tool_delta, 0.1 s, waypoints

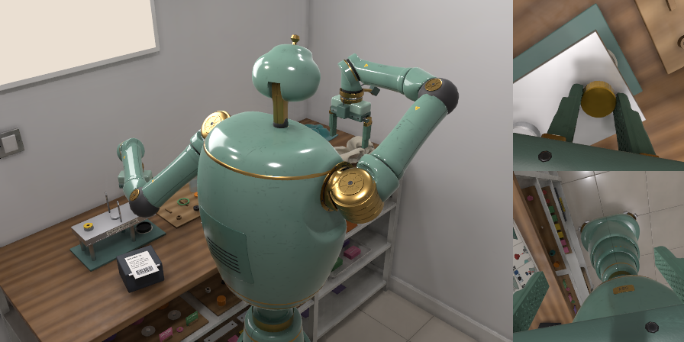R 257 668 1398, 0 100 0, 67 0 -74, 110. L -448 986 1570, 1 100 1, 100 -1 -3, 33. Base. Camera 1113, -1 48 87, 100 3 0

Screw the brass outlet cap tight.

R500500500 L499499500500500577467 B500500500
